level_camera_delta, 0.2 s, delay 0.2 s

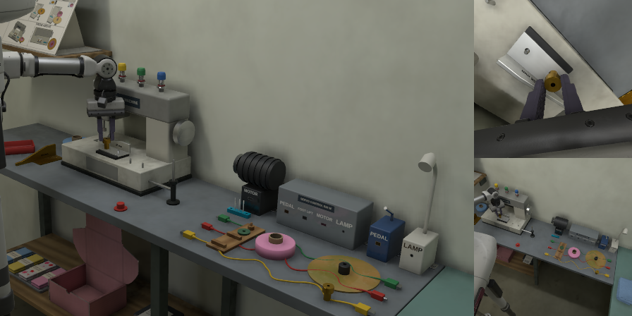R -385 580 1823, 1 100 1, -95 1 -33, 24. Base. Camera 708, 2 33 94, 100 -5 0

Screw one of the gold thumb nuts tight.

R501500499501613500490 B500500500
